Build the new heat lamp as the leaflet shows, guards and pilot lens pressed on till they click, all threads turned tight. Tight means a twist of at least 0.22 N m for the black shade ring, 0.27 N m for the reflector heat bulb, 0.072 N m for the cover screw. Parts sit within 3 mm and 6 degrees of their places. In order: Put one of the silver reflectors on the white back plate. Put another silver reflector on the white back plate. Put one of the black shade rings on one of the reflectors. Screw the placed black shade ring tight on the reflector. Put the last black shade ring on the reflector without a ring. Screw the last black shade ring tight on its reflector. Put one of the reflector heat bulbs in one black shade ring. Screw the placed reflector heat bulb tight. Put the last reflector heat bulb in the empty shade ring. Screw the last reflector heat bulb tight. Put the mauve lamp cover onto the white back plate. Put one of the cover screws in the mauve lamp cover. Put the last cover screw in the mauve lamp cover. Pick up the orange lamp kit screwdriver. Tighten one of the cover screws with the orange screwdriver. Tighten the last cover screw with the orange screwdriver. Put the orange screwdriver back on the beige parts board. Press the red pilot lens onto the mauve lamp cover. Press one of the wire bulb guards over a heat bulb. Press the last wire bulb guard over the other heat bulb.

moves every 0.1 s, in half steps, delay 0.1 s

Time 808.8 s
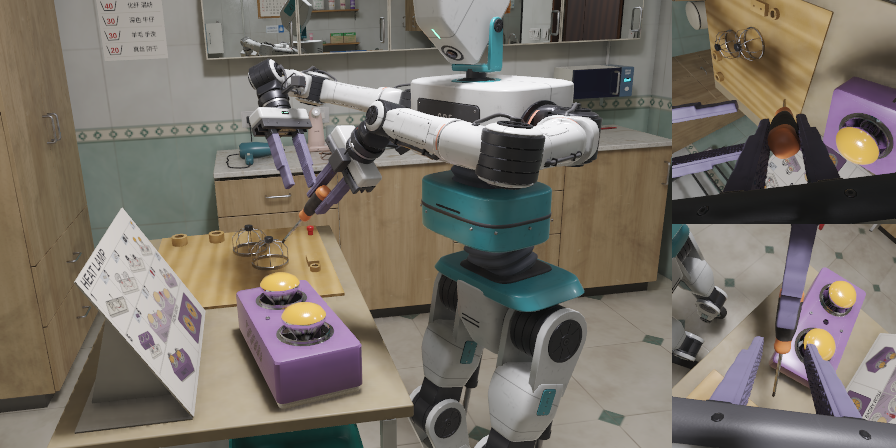C518 R476587580528582450425486436050e480546684 L484594571448570549539570440031e557552473

R501504498
R507518489500498500500
R512532478
R513536475
R513536476
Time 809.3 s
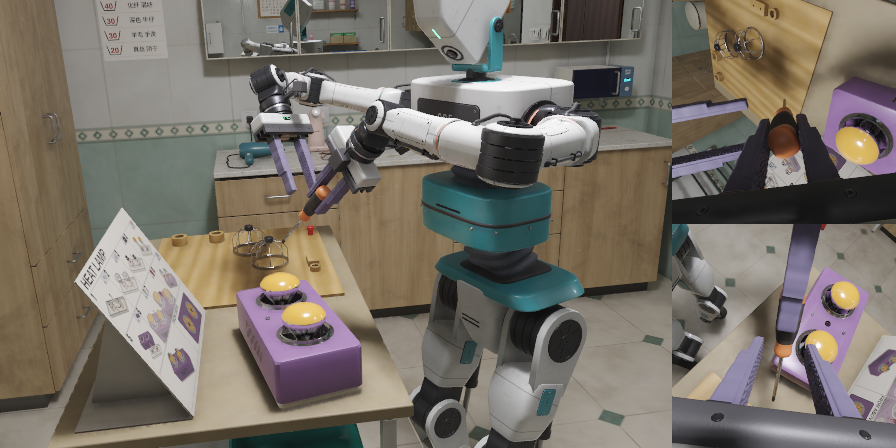C518 R478592577528582450425486435050e479547682 L484595571448570549539570440031e557552473

R513534481500500500500
R511530482
R505516489
hold
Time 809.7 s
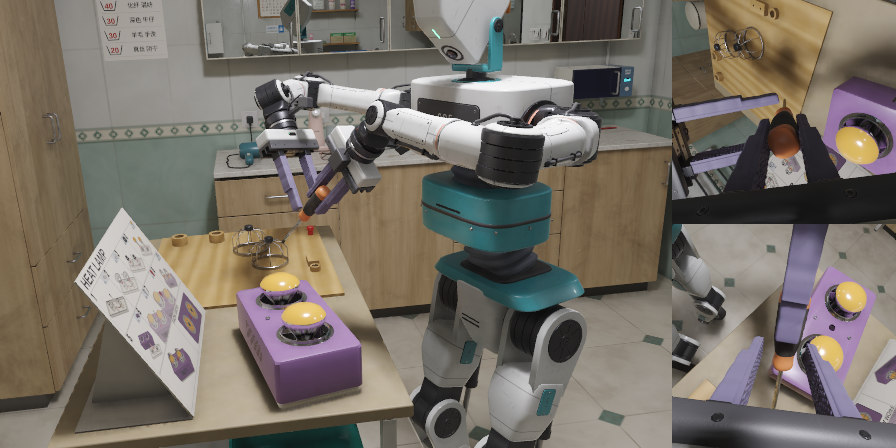C518 R480598573528582450426486435050e477549680 L484595571448570549539570440031e557552473

hold
R502500501500500500460
R502500501500500500460
R500500500500500500460 L500500500
R500500500500500500460
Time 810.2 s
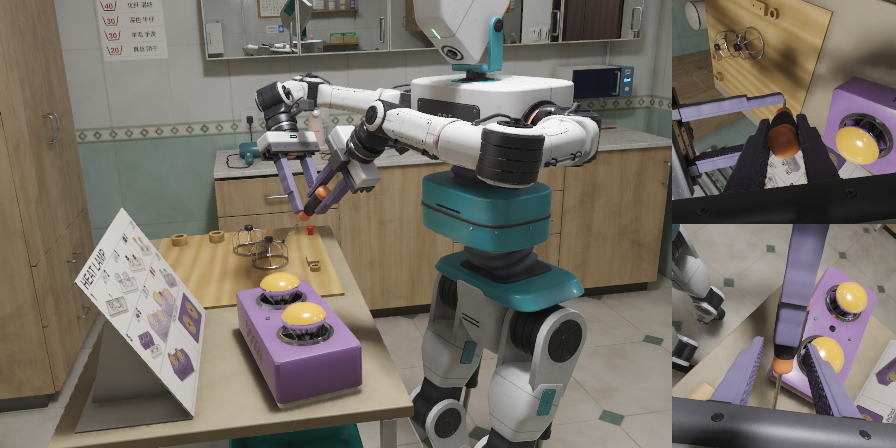C518 R481599573528582450425486435042e477549680 L484595571448570549539570440031e557552473

hold
hold
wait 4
L498500499500500500519
hold
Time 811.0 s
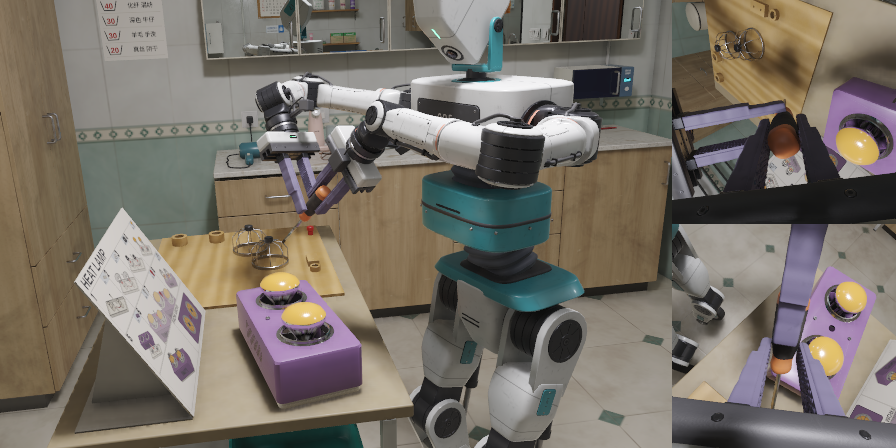C518 R481599573528582450425486435031e477549680 L484595571449570549539570440031e557552473

hold
hold
hold
hold
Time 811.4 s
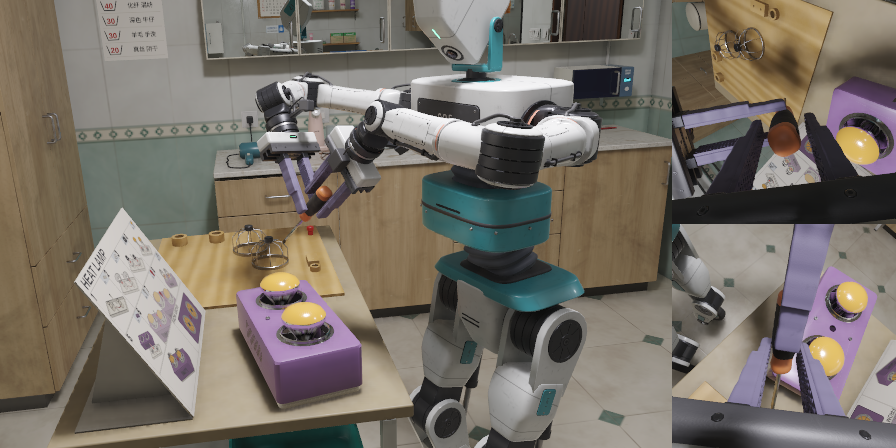C518 R481599573528582450425486435031e477549680 L484595571448570549539570440050e557552473

L507492496
L518478486
L527464476
L531456469
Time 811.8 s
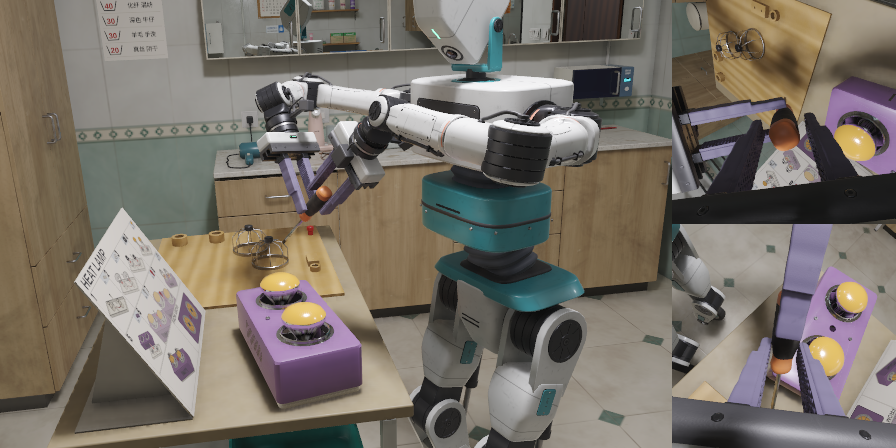C518 R481599573528582450425486435031e477549680 L487590568448570549539570440050e561550471

L531460469
L527466476
L518478486
L506490493
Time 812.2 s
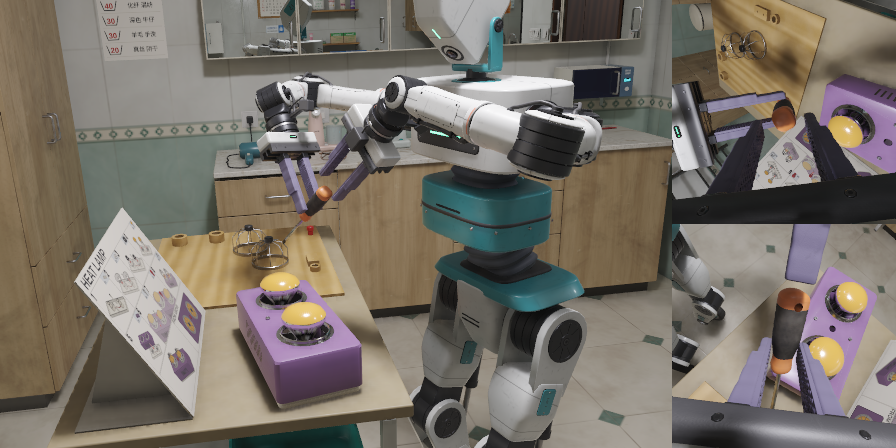C518 R481599573528582450425486435031e477549680 L493583562448570549539570440050e568547467

hold
hold
hold
R499504518
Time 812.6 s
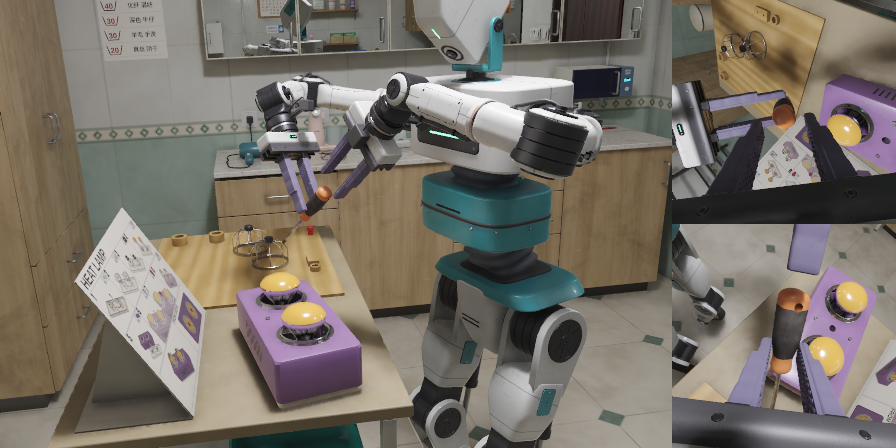C518 R481599573528582450425486435031e477549680 L493582562448570549539570440050e568547467

R497506541
R494498561
R493486571
R493474571
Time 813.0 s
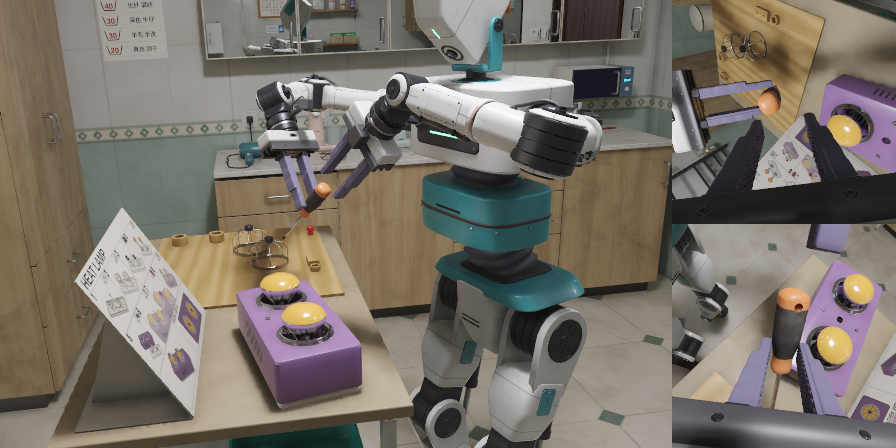C518 R480598585528582450425486435031e483551690 L493582562448570549539570440050e568547467

R495466565
R501472552
R505480536
R504490518
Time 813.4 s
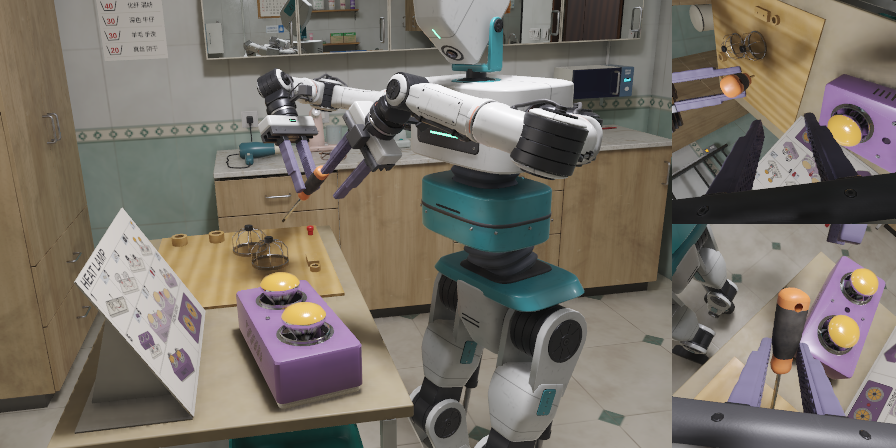C518 R479592597528582450425486435031e490552698 L493582562448570549539570440050e568547467

R501498504
hold
hold
B500500501
B500500510
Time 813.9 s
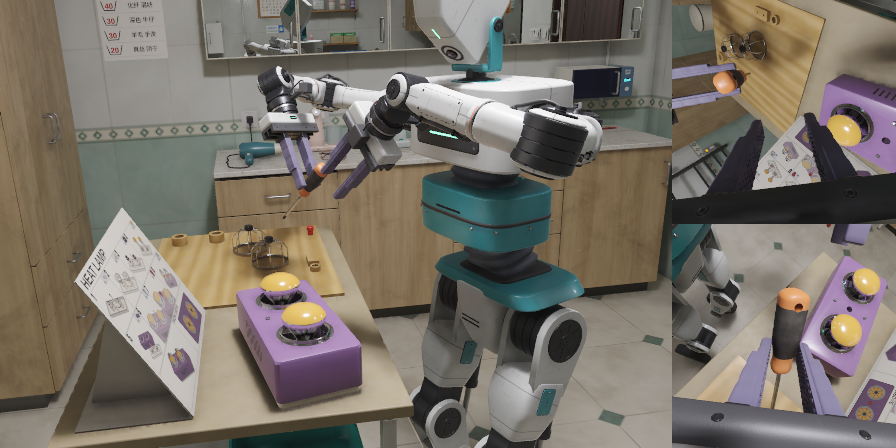C518 R480592597528582450425486435031e490552698 L493582562448570549539570440050e568547467

B500500525
B500500541
B500500554
R501500498 L502500499 B500500562
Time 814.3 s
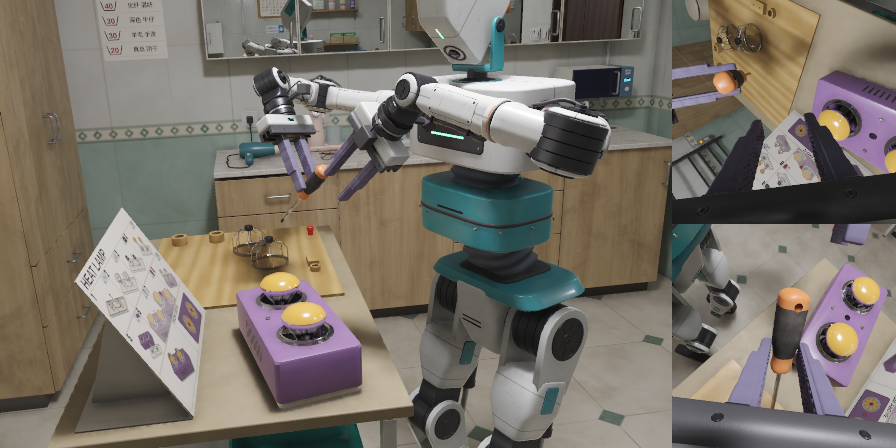C518 R480592587533582453432486428031e479552686 L496582554444570544544570444050e583547466

B500500564
B500500561
R500498500 L500500500 B500500553
B500500541
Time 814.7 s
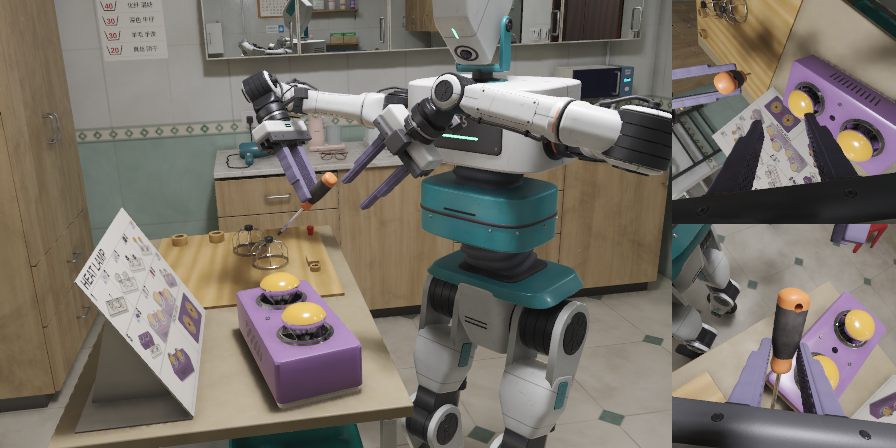C518 R483592570540582460445487417031e467552670 L505582539437570534553570452050e603547467

B500500525
hold
R497500503 L497500503
hold
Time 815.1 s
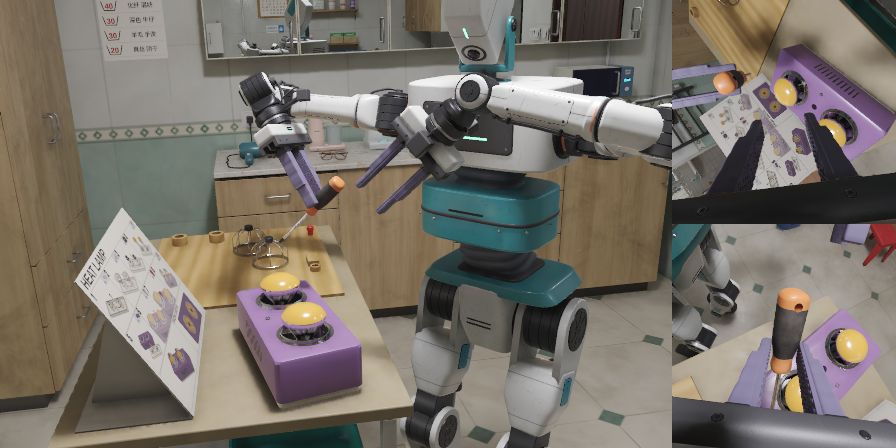C518 R485592561544582463452486413031e461552660 L510582533435570529557570457050e613547469

hold
hold
R478510511503506503500
R454522525507512506500
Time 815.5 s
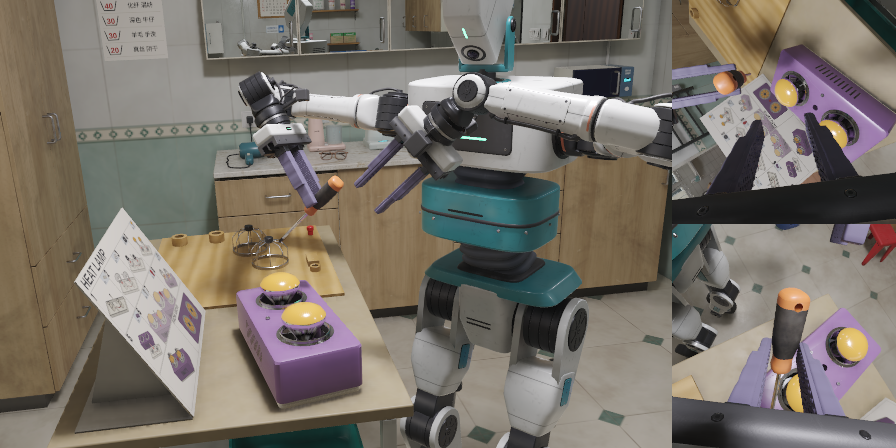C518 R485592562544582463452486413031e461552660 L509582533435570529557570457050e613547469

R434532536511516507500
R420538543512520509500
R413542547513522512500
R410542548515524512500
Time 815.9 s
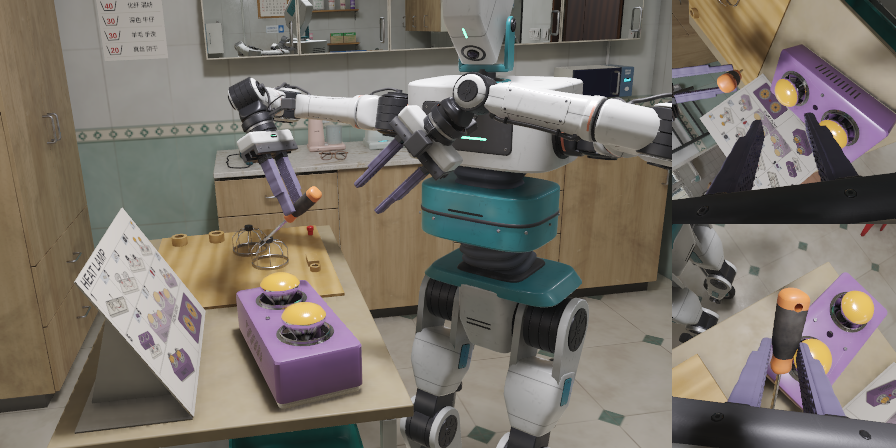C518 R469600570533587464441490420031e465555667 L509582533435570529557570457050e613547469

R412542549515524512500
R412542549515524512500
R414540551515522512500
R413540553513522512500
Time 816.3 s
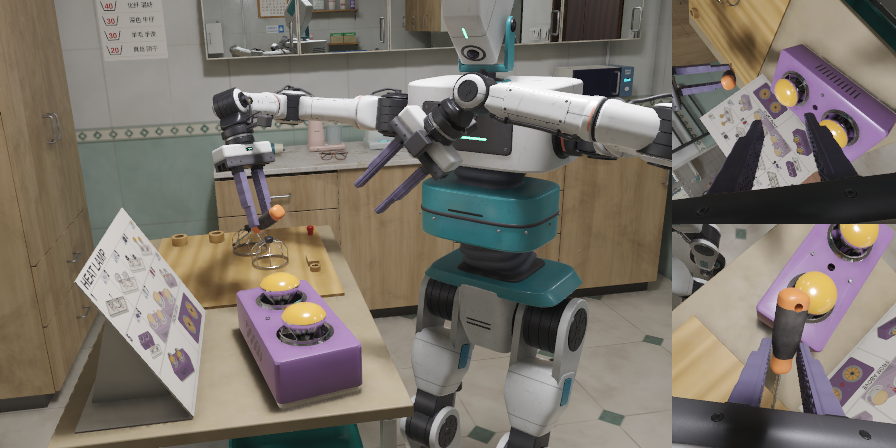C518 R452608580521593469429492430031e466556669 L509582533435570529557570457050e613547469

R415542554513524512500
R417542556515524512500
R418540557515522512500
R420540559513522512500
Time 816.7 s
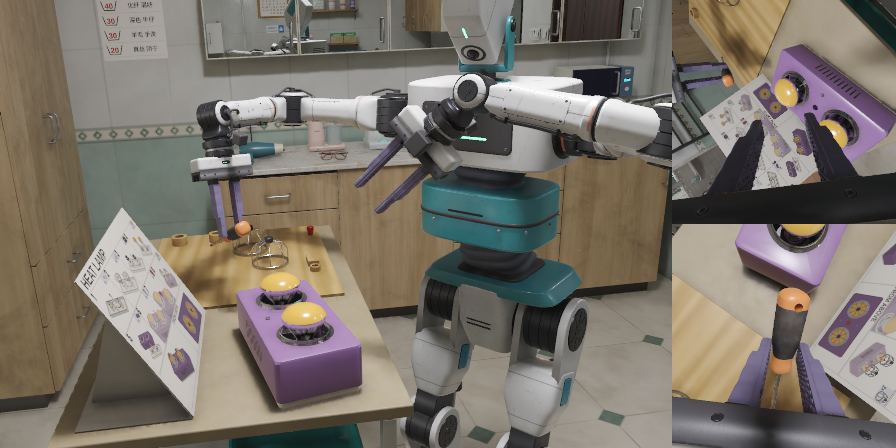C518 R433618592508597477419493442031e467557671 L509582533435570528557570457050e613547469

R419540561513522514500
R423542564513520512500
R427542565513520512500
R427540565511520511500
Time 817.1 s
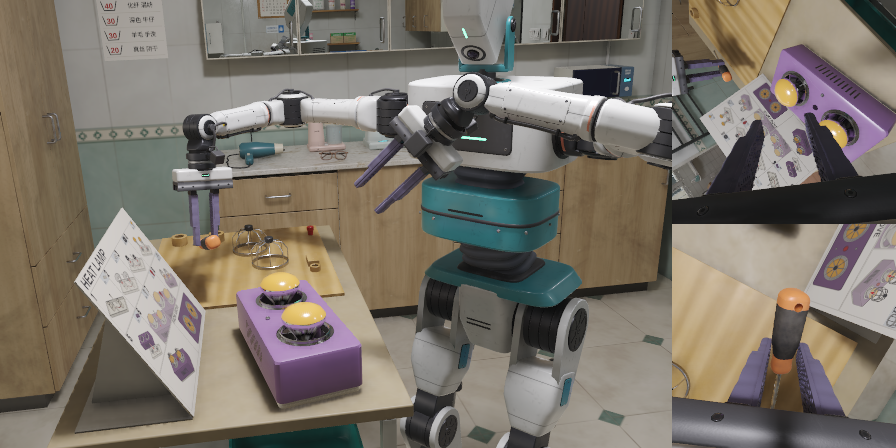C518 R413628608496599488410491457031e467558671 L509582533435570528557570457050e613547469

R428540568511520511500
R429540570511520511500
R431540571512518509500e490498485 Le502500501
R433542573512518509500e487498480
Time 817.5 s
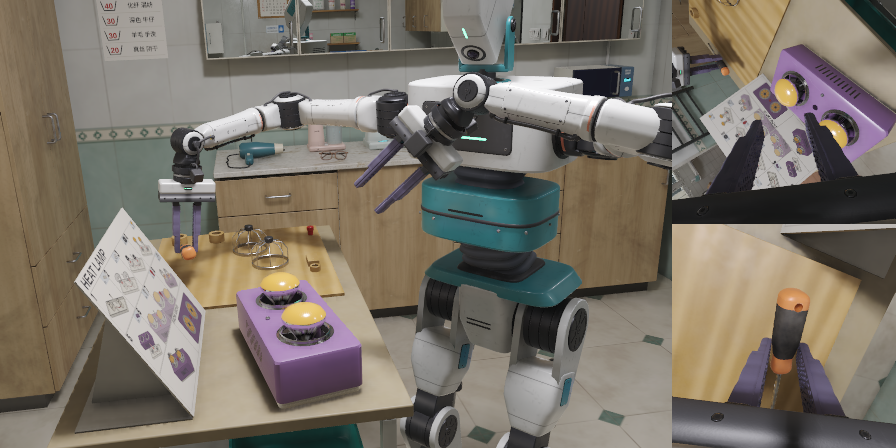C518 R399636621488599496406488469031e466559669 L509582533435570528557570457050e613547469

R433538573511518511500
R441540573512516509500
R448536563508514508500
R457534551506512508500
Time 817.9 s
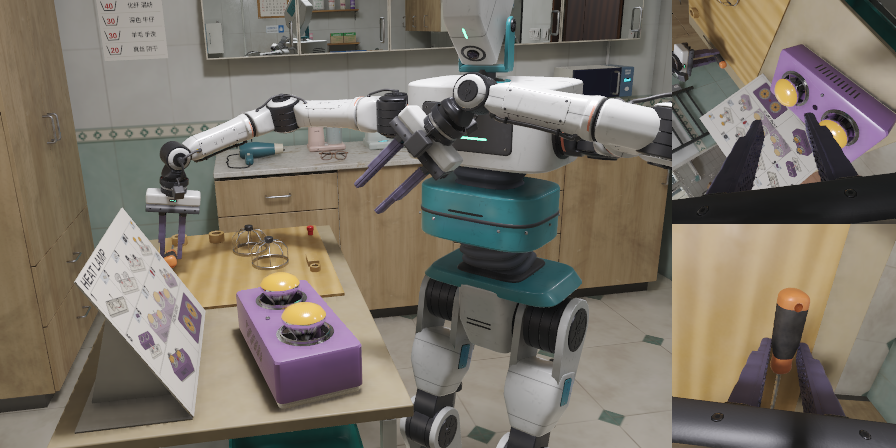C518 R383647639482598508403484481031e462561662 L509582533435570528557570457050e613547469

R476536529
R494534509
R500520500
R501506498
